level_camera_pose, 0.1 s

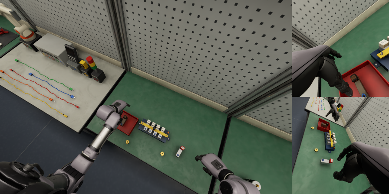R 290 758 -16, 0 100 0, -46 0 89, 21, tips 15 21 124, 23 72 125, 5 43 74, -11 40 66, -27 37 59. L -153 847 310, 1 100 -1, -46 0 -89, 69, tips 15 12 123, 25 -101 126, 5 -44 75, -11 -40 66, -27 -37 59. Base. Camera 1806, 0 90 44, 100 0 0
R573690246500600500454500589021t500500500i500500500m500500500r500500500l500500500 L462712328501600499454500411069t500500500i500500500m500500500r500500500l500500500 B500500500

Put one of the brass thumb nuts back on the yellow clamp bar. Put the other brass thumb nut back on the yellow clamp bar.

R573689246500600500454500589021i499499500r500500499 L462712327501600499454500411069i500496499m500501501 B500544500
